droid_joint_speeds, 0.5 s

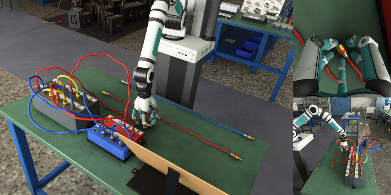R joints -17 47 94 11 38 90, 611 197 20, -1 12 -99, 15 -98 -12, 41, tips 0 -29 146, 27 -9 147, 17 23 147, -17 23 147, -28 -9 147. Torso joints 702. Base. Camera 1390 678 798, -70 -44 -57, -57 82 6

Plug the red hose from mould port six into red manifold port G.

[0.00, 0.01, -0.01, 0.00, 0.00, 0.00, 0.74, 0.000, -0.001, 0.002, 0.000, 0.000, 0.000, 0.000, 0.000, 0.000, 0.000, 0.000, 0.000, 0.000, 0.000, 0.000, 0.000, 0.000, 0.000, 0.000]
